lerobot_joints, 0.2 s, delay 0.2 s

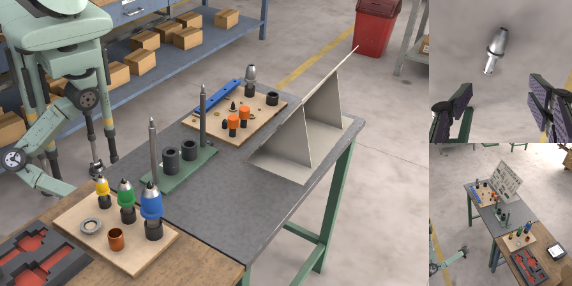R joints 88 63 -121 113 -99 64 109, 543 -8 218, -7 48 -87, -99 -15 0, 74. Torso joints 303. Base. Camera 1809 -533 1633, -64 49 -59, 60 80 2
{"j1.pos": 87.7, "j2.pos": 63.1, "j3.pos": -120.5, "j4.pos": 112.6, "j5.pos": -99.4, "j6.pos": 63.8, "j7.pos": 108.9, "grip.pos": 61, "t1.pos": 302.7, "forward.pos": 0.0, "left.pos": 0.0, "turn_left.pos": 0.0}

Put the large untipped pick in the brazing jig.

{"j1.pos": 98.8, "j2.pos": 55.0, "j3.pos": -128.5, "j4.pos": 102.5, "j5.pos": -96.0, "j6.pos": 53.0, "j7.pos": 101.4, "grip.pos": 61, "t1.pos": 302.6, "forward.pos": 0.1, "left.pos": 0.0, "turn_left.pos": 0.0}
